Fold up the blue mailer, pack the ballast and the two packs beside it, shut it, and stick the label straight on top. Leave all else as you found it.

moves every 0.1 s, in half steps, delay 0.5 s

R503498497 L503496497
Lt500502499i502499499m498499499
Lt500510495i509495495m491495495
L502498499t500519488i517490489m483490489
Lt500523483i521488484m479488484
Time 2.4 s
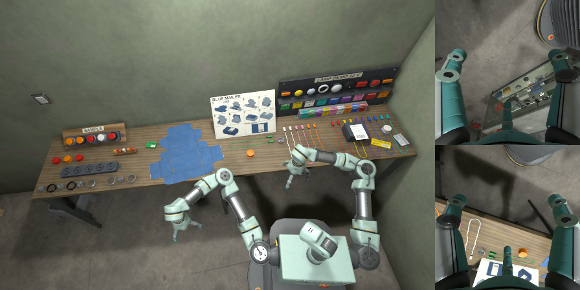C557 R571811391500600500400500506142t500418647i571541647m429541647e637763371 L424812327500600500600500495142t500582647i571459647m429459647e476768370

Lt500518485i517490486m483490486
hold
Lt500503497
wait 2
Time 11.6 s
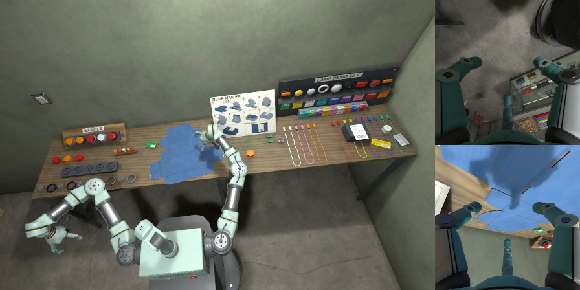C557 R438828468457586528413469462093t500444647i546527647m454527647e496789389 L270812314500600500600500509096t500557647i548473647m452472647e315768364

hold
L505494496
hold
hold
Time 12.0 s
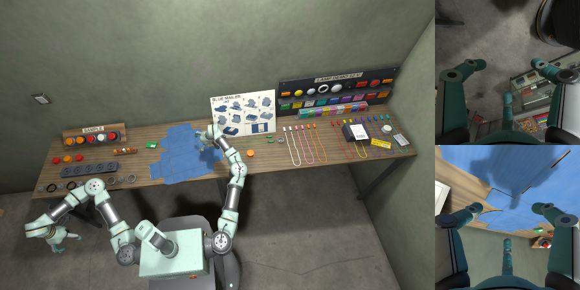C557 R438829468457586528413469462095t500444647i548528647m452528647e496789389 L270812314500600500600500509092t500555647i546473647m454473647e315768364

hold
hold
L500498497
L500498497500498503500
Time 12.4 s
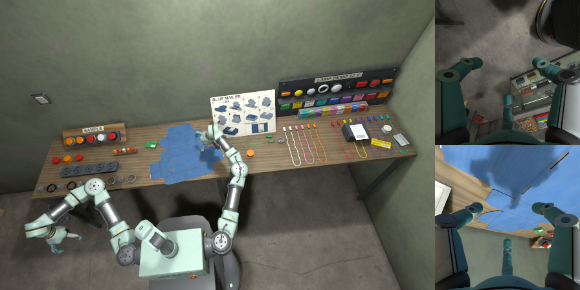C557 R439828468457586528413469463095t500444647i548528647m451528647e497789389 L270812314500600500600500509096t500556647i548472646m452472647e315767364

L497500497
L495500494498496507500e508504507
L492502493498494510500e511500507
L490504490497492512500e512502508
L488504489496490514500e513504510
L486504486494488515500e514506512
L483504483492486519500e516508513
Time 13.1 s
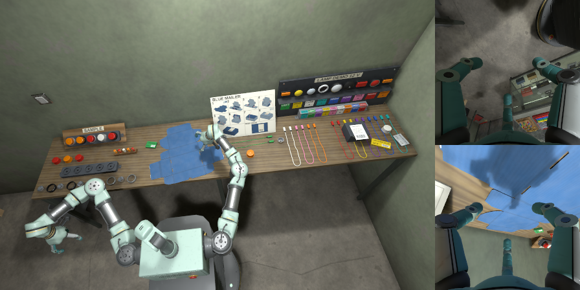C557 R439828468457586528413469462095t500444647i548528647m451528647e497789389 L269812314499600500600501509096t500556647i548472646m452472647e315768364

L481504479492484522500e517510515
L480502475489482524500e517514515
L482502471487482526500e520512515
L481500467486480527500e521514517
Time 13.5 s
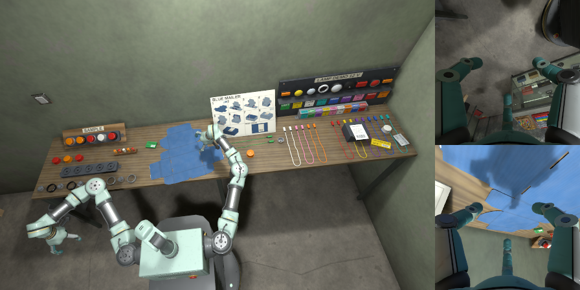C557 R439828468457586528413469462095t500444647i548528647m451528647e497789389 L267813312493600497599508514096t500556647i548472646m452472647e317768365

L482498461484480528500e525510518
L484494454481478531500e524512517
L487490449478478530500e525514518
L491484443477476532500e526516520
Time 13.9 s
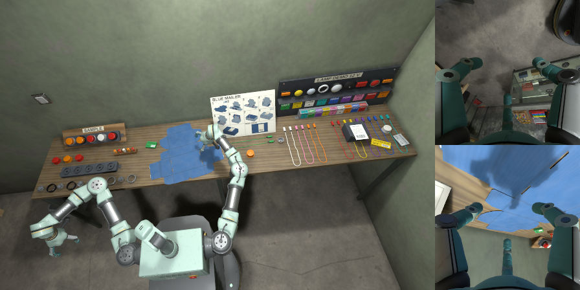C557 R439828468457586528413469462095t500444647i548528647m451528647e497789389 L263814309481598491595520522096t500556647i548472646m452472647e319769366

L497480438473474534500e528518519
L501476435471474534500e529522520
L509470431468474533500e532520521
L514464428466474535500e531520519
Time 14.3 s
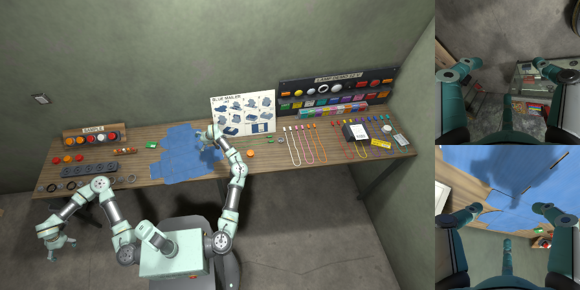C557 R439828468457586528413469462095t500444647i548528647m451528647e497789389 L260814302467592479587538530096t500556647i548472646m452472647e322770369

L516456428466474538500e533514519
L514450435467472542500e534510517
L504442448474474547500e533504515
L490438465481476556500e533494512
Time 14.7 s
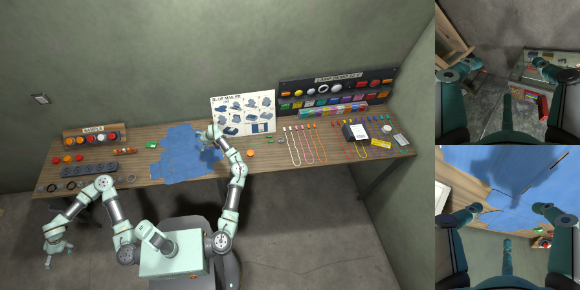C557 R439828468457586528413469462095t500444647i548528647m451528647e497789389 L258811292456580460574558535096t500556647i548472646m452472647e325773371

L475434479492476563500e529482507
L468432492502476573500e528472503
L466432499511476578500e528462500
L473436504518474583500e529456497
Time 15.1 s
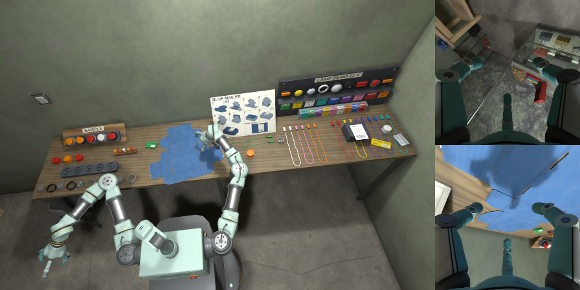C557 R439828468457586528413469462095t500444647i548528647m451528647e497789389 L260804280448560439554578532096t500556647i548472646m452472647e330773373

L485442504524472584500e529452495
L501448504525468580500e529450492
L518456506522468569500e534448491
L531462519512470550500e543450493
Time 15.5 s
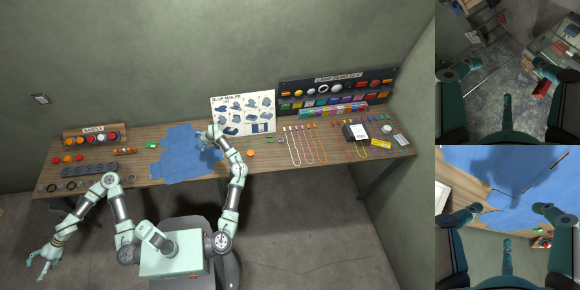C557 R439828468457586528413469462095t500444647i548528647m451528647e497789389 L256792277440537429517593533096t500556647i548472646m452472647e333769374

L534464536493478523500e554458497
L536468551477486493500e561470502
L532470559465492469500e561482505
L529472561458498457500e557490508
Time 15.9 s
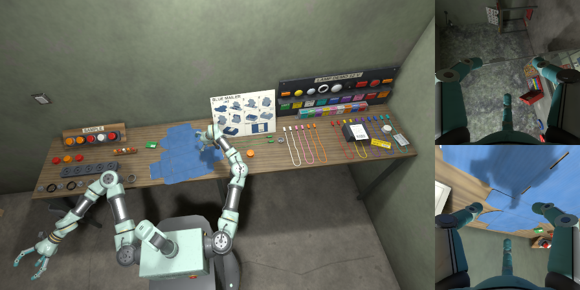C557 R439828468457586528413469462095t500444647i548528647m451528647e497789389 L253782278440517422469585543096t500556647i548472646m452472647e338761372

L526476561456500451500e556496509
L526478558457500450500e553500509
L528478557457498450500e552502507
L529480556460498450500e551502506
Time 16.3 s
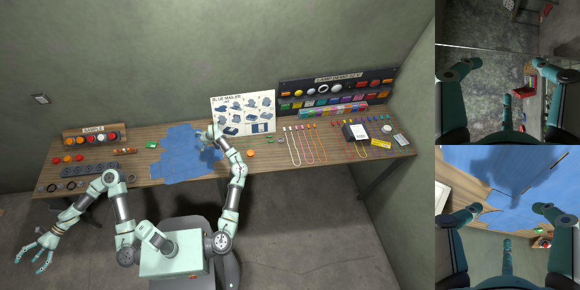C557 R439828468457586528413469462095t500444647i548528647m451528647e497789389 L258777284448507415454582535096t500556647i548472646m452472647e346755372

L530480553461498452500e549502504
L530484550464498455500e547504504
R500496497 L532484549465496456500e545504502
L533486545466494458500e542504502
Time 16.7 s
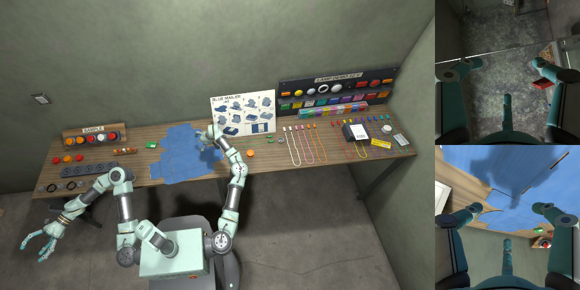C557 R439828468457586528413469462095t500444647i548528647m451528647e497789389 L263773295449500414479597513096t500556647i548472646m452472647e355754374

L534488542467494459500e540504502
L533488541472494461500e540506502
L532490536474494464500e537506501
L530492535477494468500
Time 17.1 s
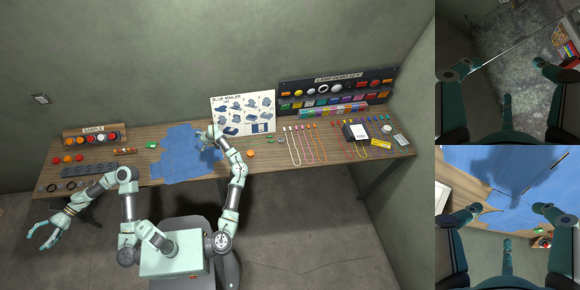C557 R439828468457586528413469462095t500444647i548528647m451528647e497789389 L268770304449495414506599491096t500556647i548472646m452472647e363754374

L529494530478496469500
L527494527479496471500
L526494526482496474500
L523496522484494477500
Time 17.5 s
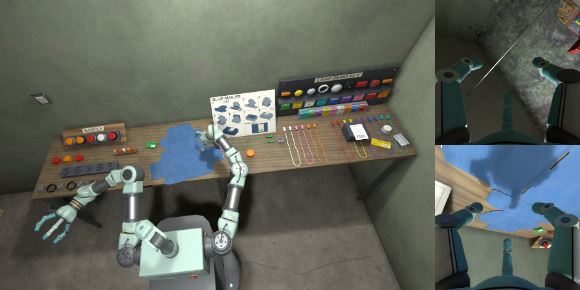C557 R439828468457586528413469462095t500444647i548528647m451528647e497789389 L273768312450491414529592474096t500556647i548472646m452472647e370755374

L522496518487494480500
L520496515488496482500
L516496513490498485500
L513498510491498489500
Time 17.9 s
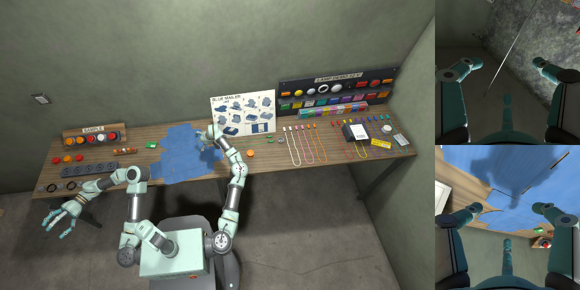C557 R439828468457586528413469462095t500444647i548528647m451528647e497789389 L278767317451489414546581464096t500556647i548472646m452472647e375755374

L509498505494498492500
L507498502495498494500
L503498500
hold
